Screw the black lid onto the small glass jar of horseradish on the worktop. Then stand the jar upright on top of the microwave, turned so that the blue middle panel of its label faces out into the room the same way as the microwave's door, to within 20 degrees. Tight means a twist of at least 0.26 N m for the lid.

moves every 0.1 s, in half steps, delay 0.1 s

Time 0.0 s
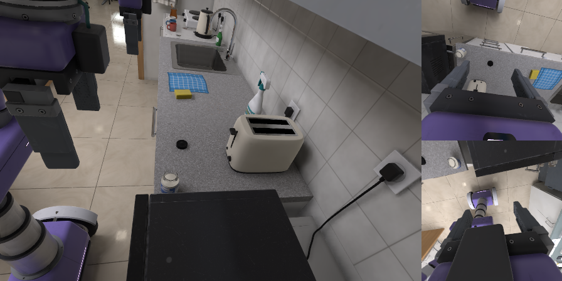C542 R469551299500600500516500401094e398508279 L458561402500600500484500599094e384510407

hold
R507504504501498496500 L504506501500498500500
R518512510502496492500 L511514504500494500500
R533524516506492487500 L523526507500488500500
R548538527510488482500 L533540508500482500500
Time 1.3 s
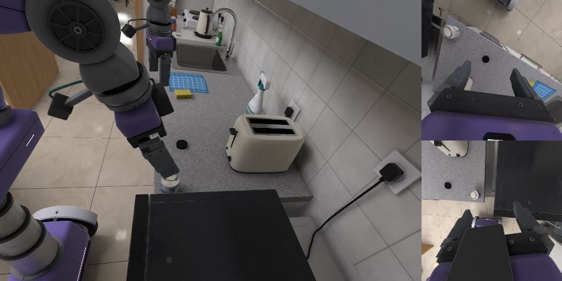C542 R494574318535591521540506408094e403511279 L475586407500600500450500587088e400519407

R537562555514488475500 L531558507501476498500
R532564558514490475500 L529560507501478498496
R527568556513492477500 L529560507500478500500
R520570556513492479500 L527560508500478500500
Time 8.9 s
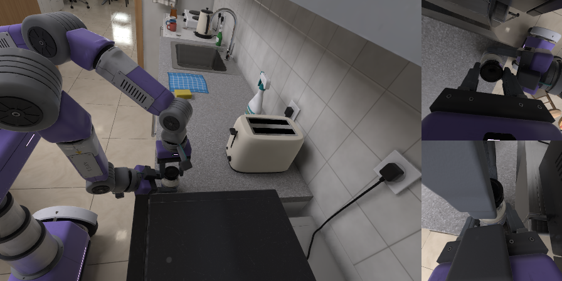C542 R496655357579550536542500409058e439553320 L495640356500600500404500472050e427552371

L500506500
L499506502
hold
L500504500
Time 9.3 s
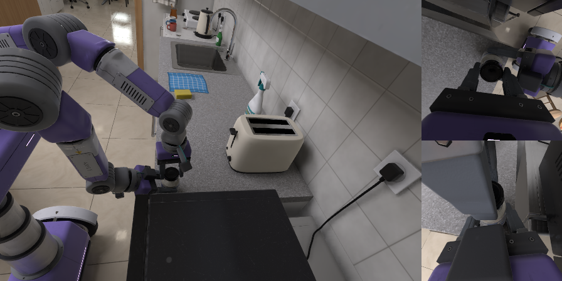C542 R496655357579550536542500409058e439553320 L495641356500600500404500472050e427553371

L500504500
hold
hold
L500502500
L500506500
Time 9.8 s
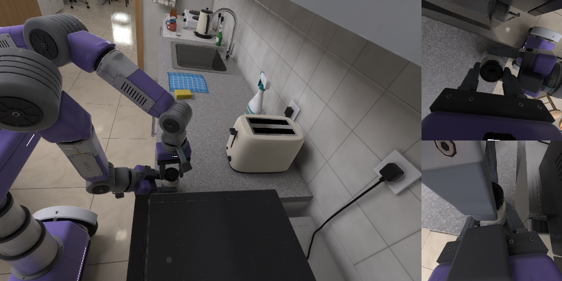C542 R496655357579550536542500409058e439553320 L495641356500600500404500472050e428553371

L500506500500514500500
L500500500500542500500
L500498500500568500500
L500500500500584500500
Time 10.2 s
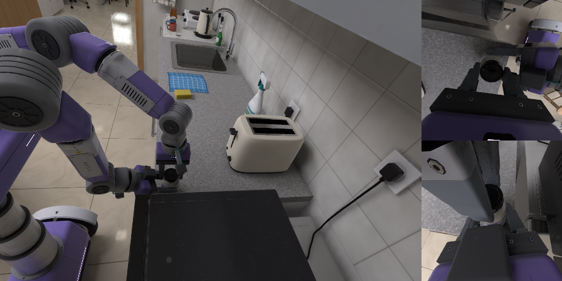C542 R496655357579550536542500409058e439553320 L495642356500600500400500499050e428554372

L500502500500592500500
L502504501500596500500
L502506501500598500500
L502506499500598500500
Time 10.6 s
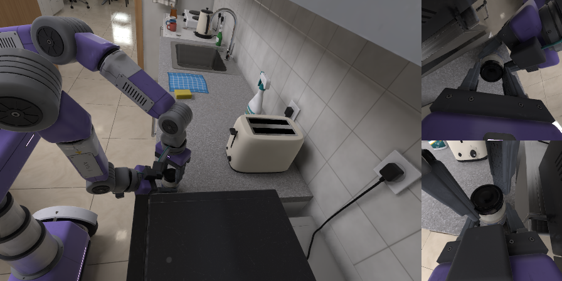C542 R496655357578550536542500409058e439553320 L494643356500600500417500556050e428554375

L502504499500596500500
L502504499500596500500
L502504499500596500500
L502502499500598500500
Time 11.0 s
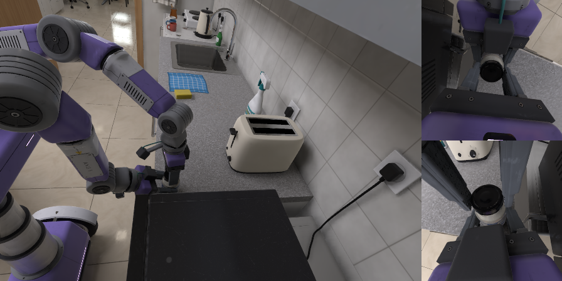C542 R496655357578550536542501409058e439553319 L494643356500600500483500599050e429555379

L502502499500598500500
L502502499500596500500
L501504496500596500500
L501504496500598500500
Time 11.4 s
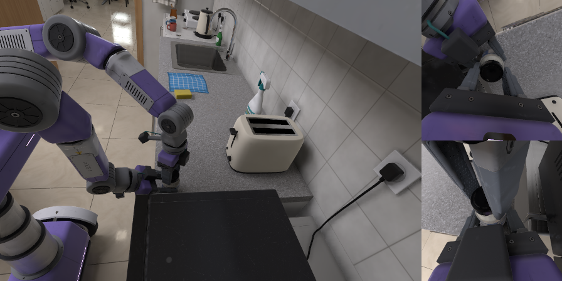C542 R496655357579550536541501409058e440553319 L494643356500600500551500586050e430557382

L501504496500598500500
L501504496500596500500
L501504496500596500500
L499502496500598500500
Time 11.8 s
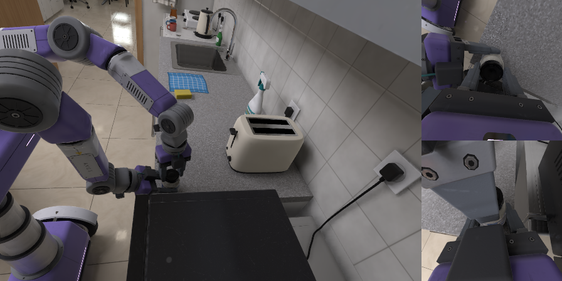C542 R496655357579550536541501409058e440553319 L495643357500600500595500531050e430559385

L499502496500598500500
L499504496500596500500
L499504496500596500500
L499504496500592500500
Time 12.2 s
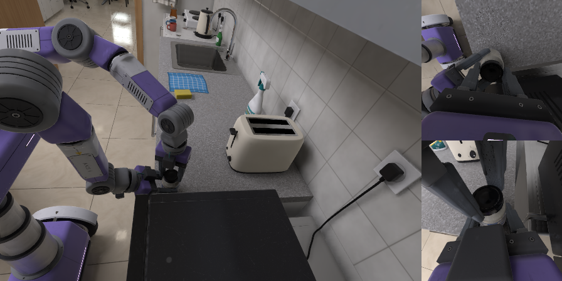C542 R496655357579550536541501409058e440553319 L495643357500600500595500470050e431560387

L499504496500586500500
L497504495500574500500
L497504495500562500500
L497504497500550500500
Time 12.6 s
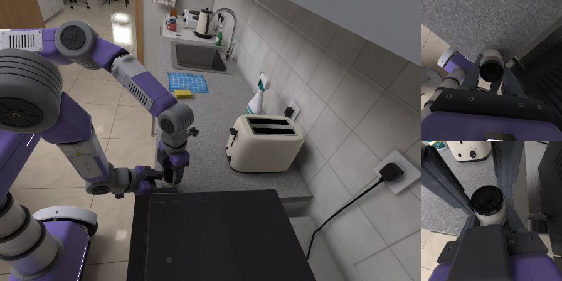C542 R496655357579550536541500409058e440553319 L495643356500600500559500419050e431562389

L499504498500542500500
L499506498500538500500
L499506498500536500500
L497506497500530500500
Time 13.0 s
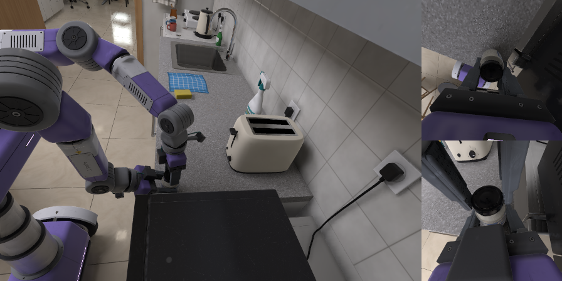C542 R496655357579550535541500409058e439553320 L495643356500600500534500406050e431563389

L497506497500520500500
R500500500500500500500 L500500500500496500500
hold
hold
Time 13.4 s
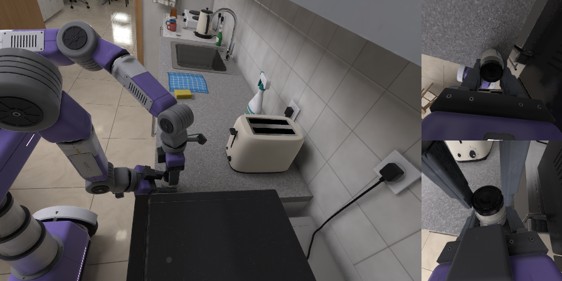C542 R496655357579550536541500409058e439553320 L495643357500600500530500405050e431563389

hold
hold
L501500498500496500512
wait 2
L500500500
hold
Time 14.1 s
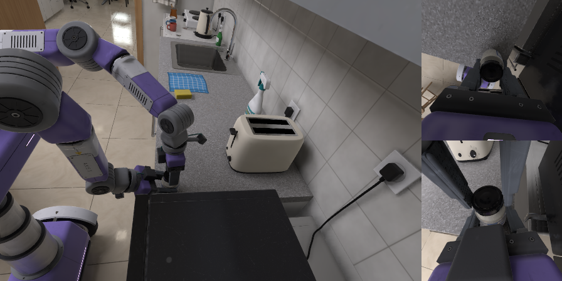C542 R496655357579550535541500409058e439553320 L495643356500600500531500405062e431563389

hold
L499496502
L498474506
L494450513
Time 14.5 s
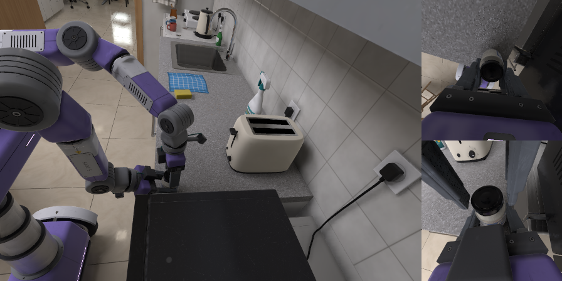C542 R496655357579550535540500409058e439553320 L495642357500600500532500405062e431561390

L485434529
R500496500 L477428547
R501480498 L470432562500498500500
R502458494 L465440567500496500500
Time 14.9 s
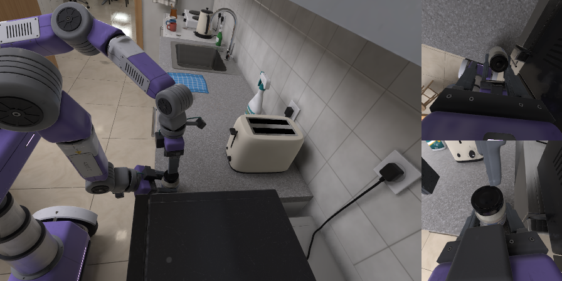C542 R496655356579550535541500409058e439552319 L491628364501600500532500405062e425549399

R502430486500504500500 L461448572499496502500
R504406480500510500500 L460454576499496502500
R505398476500516500500 L459460577499496502500
R507402471501522498500 L460464576500496500500
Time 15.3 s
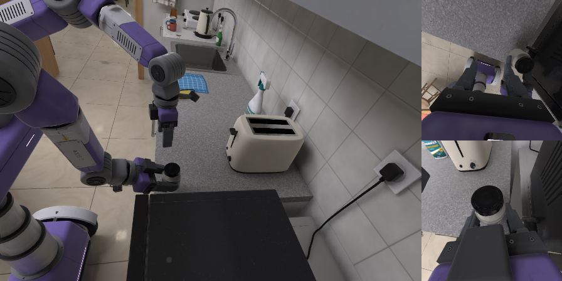C542 R497639353581550531536500407058e432536316 L483617380501600500535500406062e416538411

R509408465501528498500 L466470569500496500500
R510412461500534500500 L472476558
R510420459500536500500 L478484544
R509426457501536498500 L485490529
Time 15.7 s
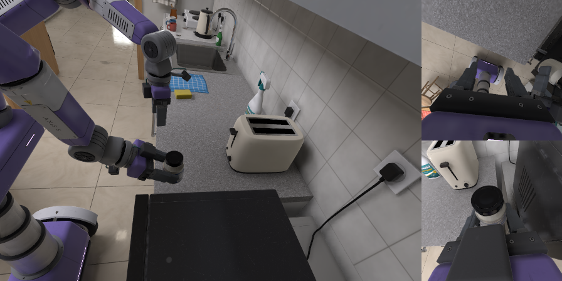C542 R498620346585550513515500401058e420523315 L477611393501600500537499407062e408533418

R511432451499536498500 L494496513
R512436447498536499500
R513440443500536500500
R514444440501538498500
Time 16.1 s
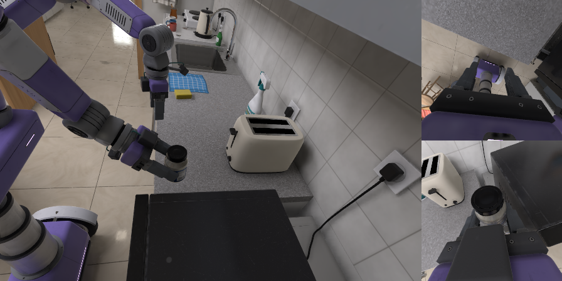C542 R500606335586550491489500401058e411516316 L475611396500600500537499407062e407532419

R516448434500538500500
R519454426498536499500
R520460416498534499500
R520470408501532498500
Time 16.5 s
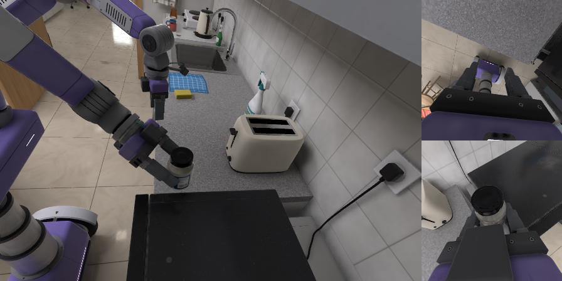C542 R503597323581550471466500406058e409514315 L475611396500600500537500407062e407532419

R524482403501526498500
R523496405498520499500
R520510414498514499500
R514522433
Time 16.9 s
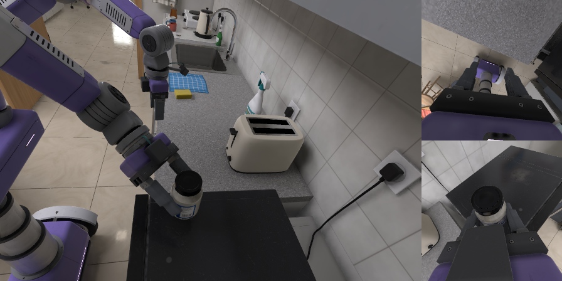C542 R508593300573550454447500415058e412515309 L475611396500600500537500407062e407532419

R509526459
R505524478500500500500
R502514494
hold
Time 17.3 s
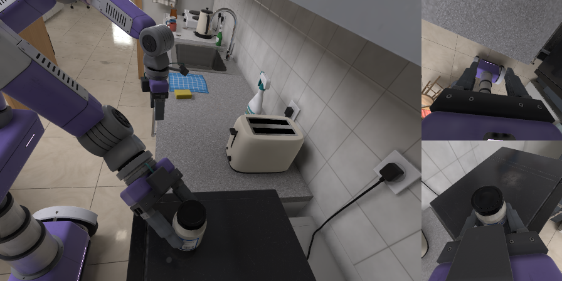C542 R510598292573550453446500416058e415516308 L475611396500600500537500407062e407532419

hold
R498498499
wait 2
R500504500
R500508500
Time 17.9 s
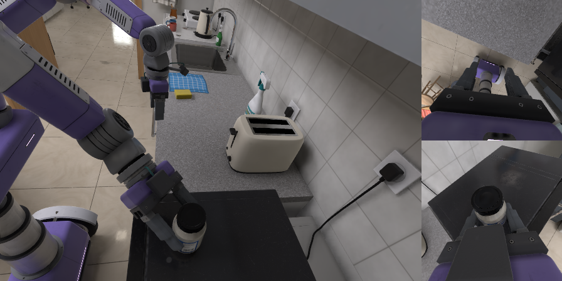C542 R510599292573550453446500416058e415517308 L475611396500600500537500407062e407532419

R499510502
R499510502
R498510501
R498508499
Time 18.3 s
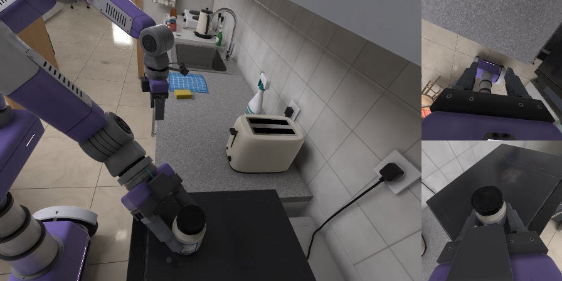C542 R510601292573550453446500416058e416518309 L475611396500600500537500407062e407532419

R500508500
R500510500
R499510502
R500498500
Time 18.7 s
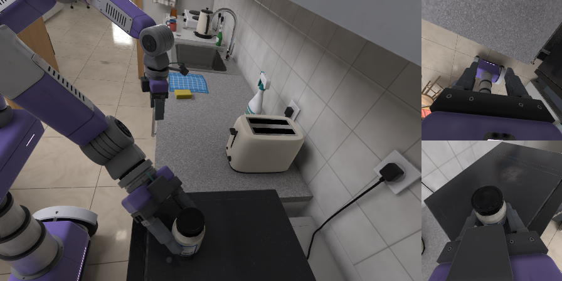C542 R510603292573550453446500416058e417519309 L475611396500600500537500407062e407532419

hold
R500500500
hold
hold
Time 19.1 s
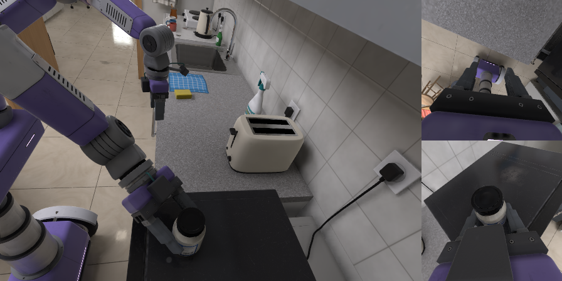C542 R510603292573550453446500416058e417519309 L475611396500600500537500407062e407532419

hold
R500500500500500500522
hold
hold
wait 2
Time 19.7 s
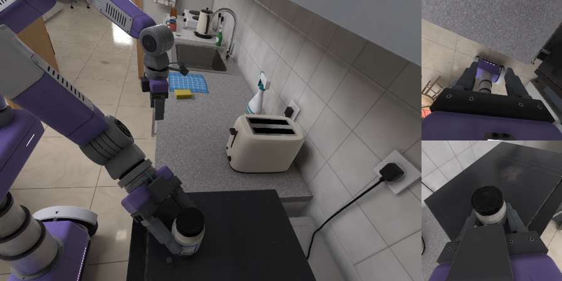C542 R510603292573550453446500416058e417519309 L475611396500600500537500407062e407532419

hold
R498500501500500500503
R484496510
R466490521500500500505
